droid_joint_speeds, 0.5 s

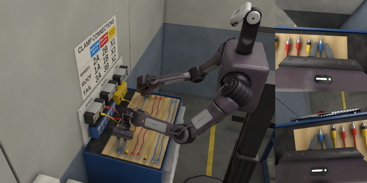R joints 34 12 -35 60 8 -98 107, 585 -265 21, -3 -50 -87, -100 7 0, 23. L joints 36 15 -42 59 12 -95 101, 595 278 22, 3 57 -82, 100 -6 0, 24. Torso joints 945. Base. Camera 233 1131 1085, 23 -78 -58, -96 -29 0

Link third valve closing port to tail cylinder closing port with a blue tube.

[0.00, 0.00, 0.00, 0.00, 0.00, 0.00, 0.00, 1.00, 0.00, 0.00, 0.00, -0.01, 0.00, 0.00, 0.00, 1.00, 0.000, 0.000, 0.000, 0.000]
